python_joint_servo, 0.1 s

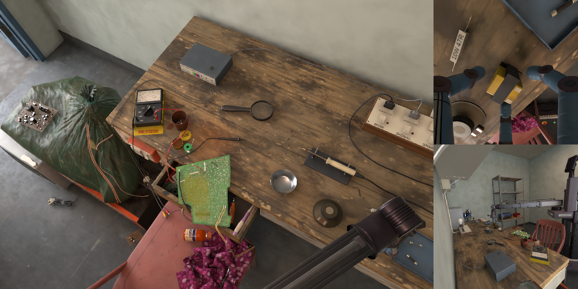R joints -18 275 275 0 -85 146, 1015 306 34, 9 3 -100, -61 -78 -8, 65, tips 0 -40 147, 35 20 147, -35 20 146. Torso joints 579. Camera 631 169 1059, 2 47 -88, 97 -22 -10
arm.servo_j([-0.306, 0.275, 0.275, 0.002, -1.481, 2.543])
arm.gripper.move(0.065)
arm.move_thumb(0.000, -0.040, 0.147)
arm.move_index(0.035, 0.020, 0.147)
arm.move_middle(-0.035, 0.020, 0.146)
torso.move(0.579)

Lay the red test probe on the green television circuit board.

arm.servo_j([-0.307, 0.275, 0.274, 0.001, -1.481, 2.548])
arm.gripper.move(0.057)
arm.move_thumb(0.000, -0.035, 0.147)
arm.move_index(0.031, 0.018, 0.147)
arm.move_middle(-0.032, 0.018, 0.146)
